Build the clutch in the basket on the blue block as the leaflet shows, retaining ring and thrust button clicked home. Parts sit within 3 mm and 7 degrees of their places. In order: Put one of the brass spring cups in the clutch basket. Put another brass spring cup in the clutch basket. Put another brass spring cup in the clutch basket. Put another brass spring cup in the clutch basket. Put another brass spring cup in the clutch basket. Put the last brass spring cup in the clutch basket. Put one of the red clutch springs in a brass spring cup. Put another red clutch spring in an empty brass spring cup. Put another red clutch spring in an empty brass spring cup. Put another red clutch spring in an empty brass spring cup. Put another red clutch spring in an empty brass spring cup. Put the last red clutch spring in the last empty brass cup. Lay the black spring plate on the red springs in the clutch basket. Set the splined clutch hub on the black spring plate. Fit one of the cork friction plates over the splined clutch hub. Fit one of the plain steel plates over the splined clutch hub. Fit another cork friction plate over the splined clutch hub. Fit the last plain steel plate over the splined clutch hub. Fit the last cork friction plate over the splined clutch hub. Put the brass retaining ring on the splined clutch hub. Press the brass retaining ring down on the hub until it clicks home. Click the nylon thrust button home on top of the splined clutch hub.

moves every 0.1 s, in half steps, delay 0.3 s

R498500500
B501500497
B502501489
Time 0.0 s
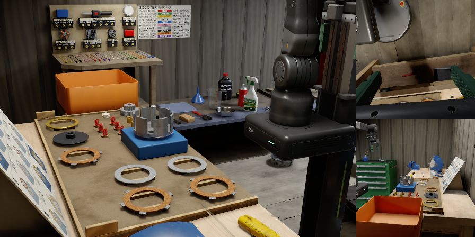C518 R604541503500600500537500407110e600461593

B504502478
B507502467
B509503457
B511504447
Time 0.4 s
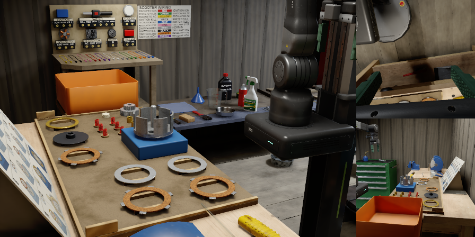C518 R602541503500600500535500406110e600461593

B512504439
B514504432
B515505427
B516505423
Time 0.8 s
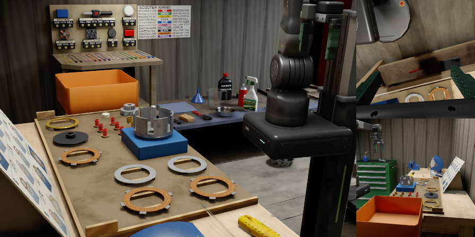C518 R586542503500600500522500402110e597461592

B516505421
B517505421
B516505422
B516504424
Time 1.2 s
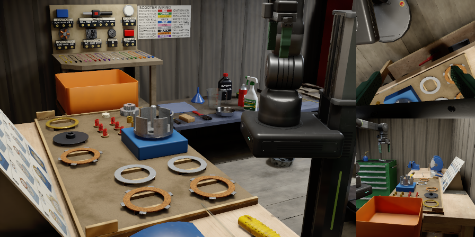C518 R562542507500600500500500400110e593461592

B515504428
B514504434
B512504441
B510504450
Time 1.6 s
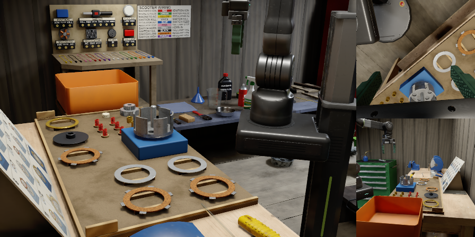C518 R538542518500600500477500403110e588461593

B508503459
B506502469
B504501480
R502498502
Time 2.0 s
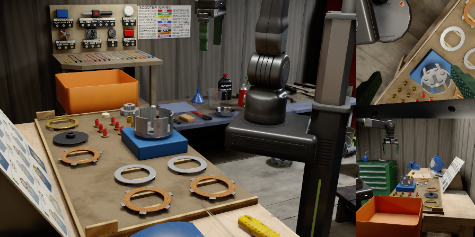C518 R523542529500600500461500408110e584461595

hold
hold
hold
hold
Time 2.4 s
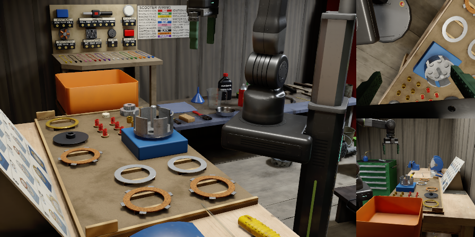C518 R519541533500600500456500410110e583461596

R487512513
R471526527500502500460
R455544538500504500460
R444558545500504500460
R441568548500504500460
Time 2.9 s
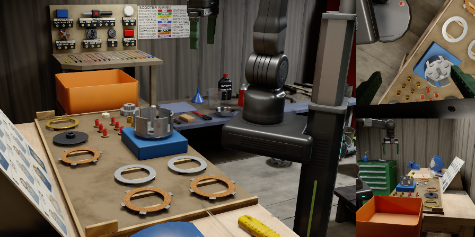C518 R518542533500600500457500410110e583461595

R443574549500506500460
R445576549500506502465
R447576546500504502500
R446578545500504502500
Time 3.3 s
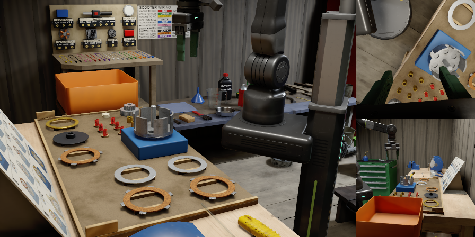C518 R507554542501600500454500411066e579461589

R446578545500504502500
R447578546500506502500
R447576546
R445576547500504502500
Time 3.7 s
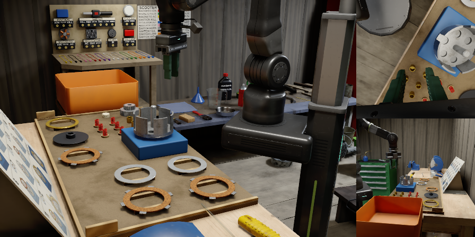C518 R496571552501600500451500413031e567462581

R443574547500504502500
R441570550500506502500
R438566553
R436558555500504500500
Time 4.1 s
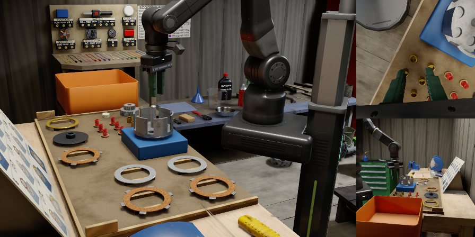C518 R484588561501600500448500415031e550465576

R434548555500504500500
R445530549500504502500
R459514538
R480504519500502502500
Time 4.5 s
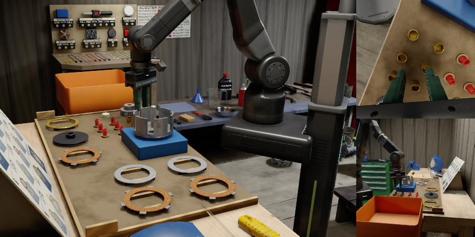C518 R471602572501600500445500417031e531473574

R495500507
hold
hold
hold
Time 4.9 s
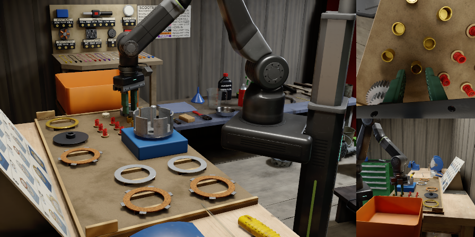C518 R461607580501600499443500418031e522478577

hold
hold
R504498499
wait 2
R502498502
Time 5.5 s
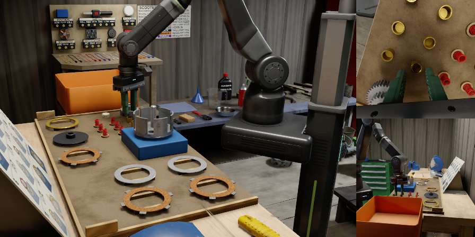C518 R461607580500600500443500418031e522478577

hold
R502504502
R500516500
R500522500
R500522500
R502518502
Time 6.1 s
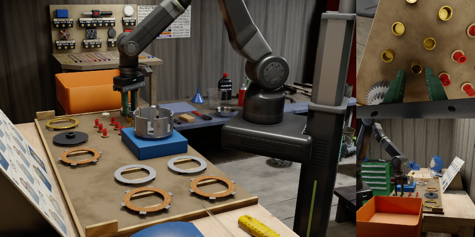C518 R461607580500600500443500418031e522478577

R502514502
R502508502
hold
hold
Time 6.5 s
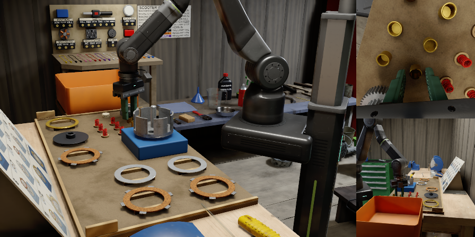C518 R461612580500600500443500418031e518480576

R504498501500500500485
hold
hold
R502500500
hold
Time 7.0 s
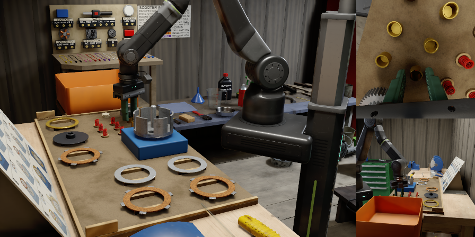C518 R461613580500600500443500418031e517481576

hold
R502480502500500500495
R503458497500500500490
R511442483
R521436465
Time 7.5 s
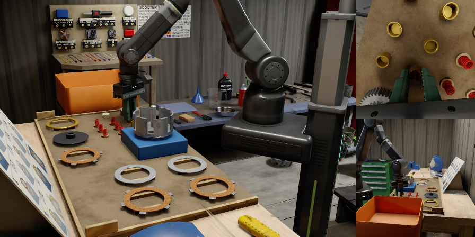C518 R461613580500600500443500418019e517481576

R531434446
R538438432
R543444425500500500500
R545448423
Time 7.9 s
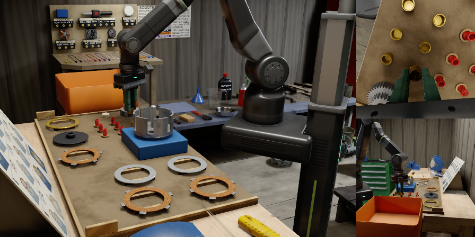C518 R463602576500600500443500418019e526475576

R544452421
R544456419
R545460416
R547464414
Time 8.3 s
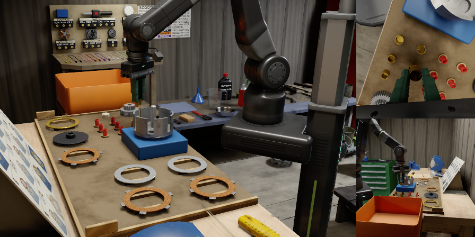C518 R472590560500600501443500418019e540469572

R547470414
R547478414
R546492418
R540506428
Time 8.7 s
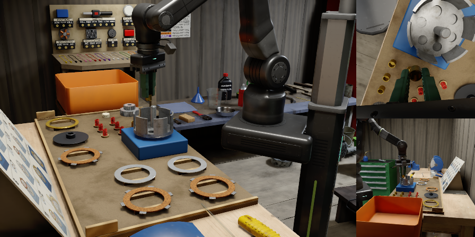C518 R481581542500600501443500418019e550466569

R526522451
R513530477
R507522492
hold
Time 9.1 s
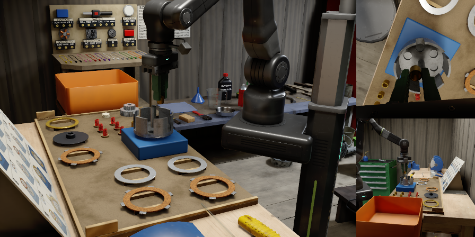C518 R491579524500600501443501418019e554466565

hold
hold
hold
hold
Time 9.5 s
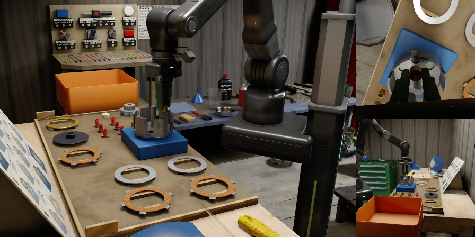C518 R492584521500600500443500418019e553467562

hold
R499500504
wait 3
R500518502
R500538502
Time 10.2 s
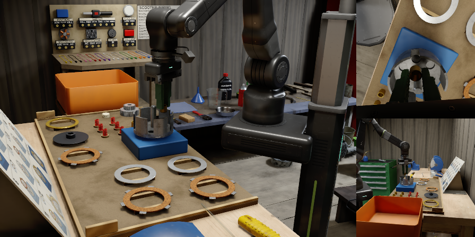C518 R492584521500600500443500418019e553467562

R498548500
R500546502
R501540504
R500532502
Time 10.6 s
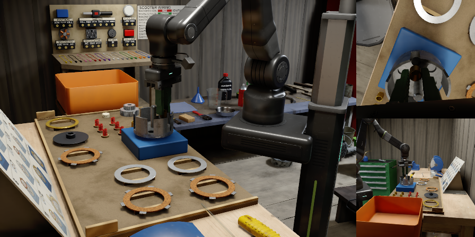C518 R492589521500600500443501418019e551469560

R500524502
R502516502
R500512502
hold
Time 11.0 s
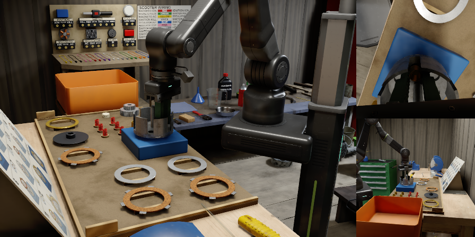C518 R492597521500600500443500418019e546471555

hold
hold
R501494504
R501476504
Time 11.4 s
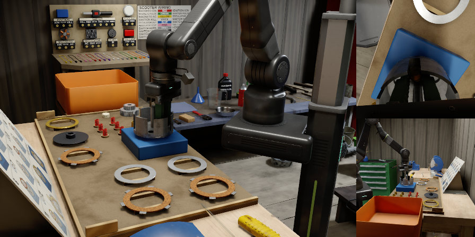C518 R492598521500600500443500418019e546472555

R500450502
R500434502
R502442502
R502458502
R500476500
